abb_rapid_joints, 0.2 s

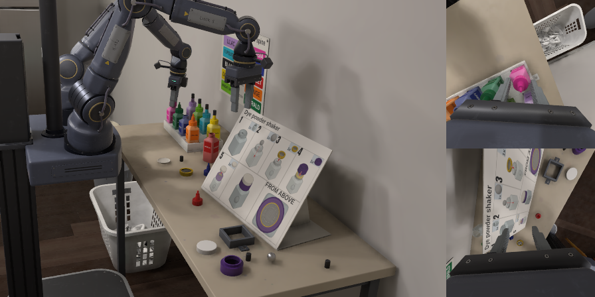R joints -14 21 -40 77 -5 78 43, 461 -403 1151, 0 0 -100, -91 -40 0, 49. L joints -21 45 -45 91 8 54 132, 486 301 962, -10 6 -99, 51 86 0, 42. Torso joints 583. Base. Camera -195 -1739 1582, 39 85 -36, 92 -39 6
T_ROB_R: MoveAbsJ [-13.8,20.9,-40.4,77.4,-5.2,78.2,43.3], vmax, fine, tool0;
T_ROB_R: g_MoveTo 48.6;
T_ROB_L: MoveAbsJ [-21.2,45.4,-45.1,90.8,7.7,53.9,131.9], vmax, fine, tool0;
T_ROB_L: g_MoveTo 41.8;
Set_torso [582.5];
Set_base [0.0,0.0,0.0];

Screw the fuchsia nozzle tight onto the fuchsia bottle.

T_ROB_L: MoveAbsJ [-19.8,41.5,-43.5,94.8,9.7,48.2,128.8], vmax, fine, tool0;
T_ROB_L: g_MoveTo 1.8;
